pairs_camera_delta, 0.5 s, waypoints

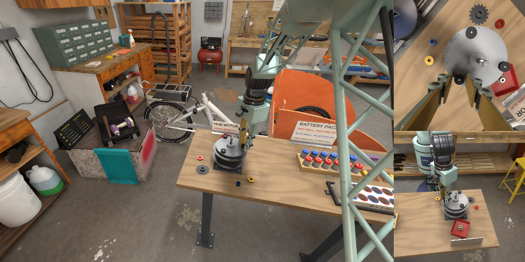R 238 64 887, 0 80 60, -40 -55 73, 35. Base. Camera 732, 0 -80 -60

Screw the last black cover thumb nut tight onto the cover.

position x=+0 y=+0 z=+0 rotation rx=+0.0 ry=-0.1 rz=-0.1 grip=-34 | base forward=+0 left=+0 turn_left=+0.0
